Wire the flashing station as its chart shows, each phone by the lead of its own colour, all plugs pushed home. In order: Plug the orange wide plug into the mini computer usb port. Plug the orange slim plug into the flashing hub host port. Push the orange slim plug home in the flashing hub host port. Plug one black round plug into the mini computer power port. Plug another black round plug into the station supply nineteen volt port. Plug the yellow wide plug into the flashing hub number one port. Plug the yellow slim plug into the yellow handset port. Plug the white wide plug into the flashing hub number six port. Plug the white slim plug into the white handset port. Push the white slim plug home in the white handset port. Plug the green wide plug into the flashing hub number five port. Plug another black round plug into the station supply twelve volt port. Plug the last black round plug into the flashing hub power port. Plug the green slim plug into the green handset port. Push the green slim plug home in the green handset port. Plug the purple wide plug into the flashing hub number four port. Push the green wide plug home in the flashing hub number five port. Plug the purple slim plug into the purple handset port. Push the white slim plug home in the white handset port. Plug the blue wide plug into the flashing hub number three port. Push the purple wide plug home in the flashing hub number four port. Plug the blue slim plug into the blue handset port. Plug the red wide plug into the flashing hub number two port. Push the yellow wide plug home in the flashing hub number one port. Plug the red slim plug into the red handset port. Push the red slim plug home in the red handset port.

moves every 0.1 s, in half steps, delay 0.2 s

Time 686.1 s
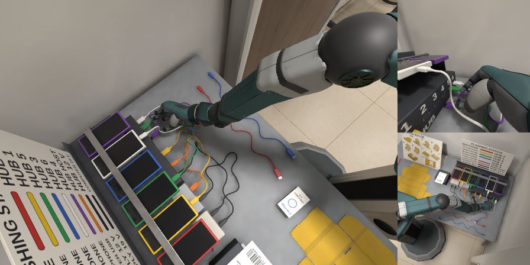C571 R455669308434567465440481578009t515529624i515564626m506543574e551565297

R494518494
R495516496
R496514497500500500500
R496512497
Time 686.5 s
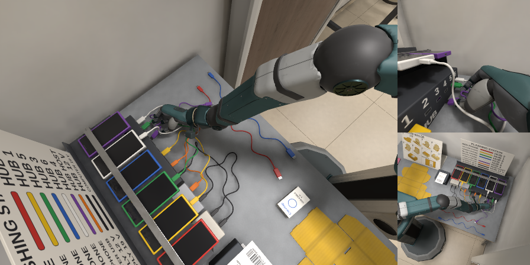C571 R453673307435567465439481577009t515529624i515564626m506543574e551569296

R495512496
R495514496500500500500
R494510497
R496508497m501500501
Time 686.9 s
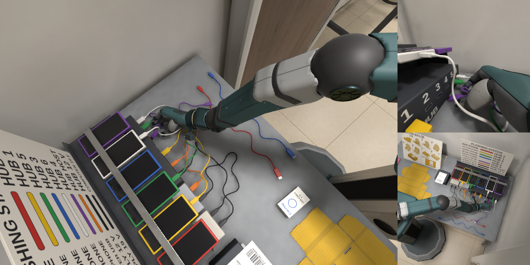C571 R452675306435567464438481577009t515529624i515564626m506543574e552573296

R499506498500500500500
hold
R500504500m500501500
hold
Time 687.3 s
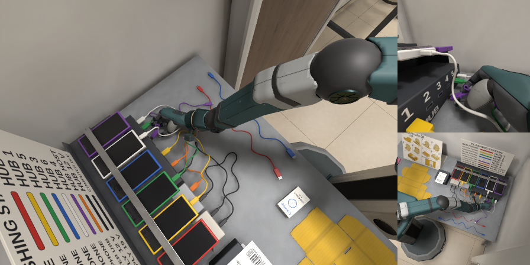C571 R452676306435567464438481577008t516530624i515564626m507543574e552575295

Rt499498501
hold
Rm499500500
hold
Rt498497501
Rm500499500
R498504501496502493500
R497502499492502489500t498496500
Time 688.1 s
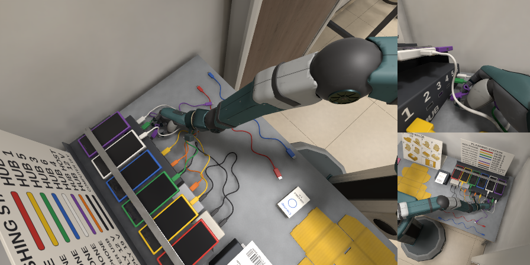C571 R452676306435567464438481577008t516531624i515564626m506544574e552575295

R496502497490504485500
R498500496490504485500
R496500497492502489500
R495502496
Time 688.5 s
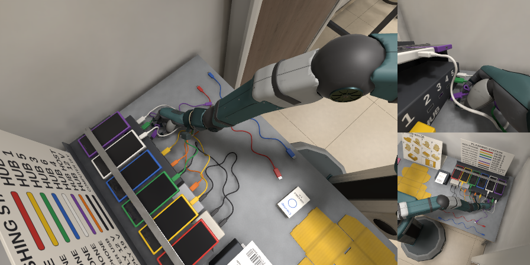C571 R452676305438569462439487578008t515531624i515564626m506543574e551573295

hold
Rt500499500
Rt501505500i501493500
Rt501506500
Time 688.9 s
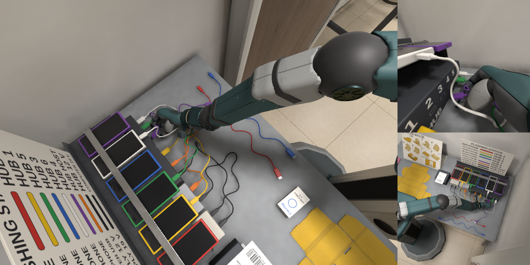C571 R451676305442571460439495579010t514528624i515564626m506543574e551571295

Ri501493500
Ri500498499
Rt501505499i501492498
Rt501509497i502488496m500500497
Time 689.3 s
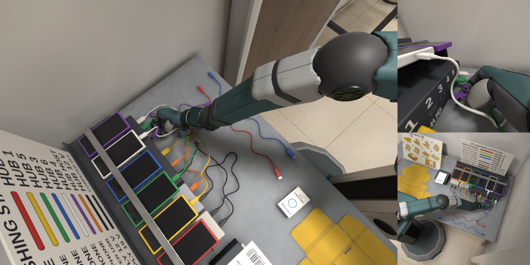C571 R451676305442571460439495579005t515531625i516559627m506543574e551571295

Rt501510497
Rm500500497
Rt500508498i501491497m500500497
Rt501505499i501494498m500500497
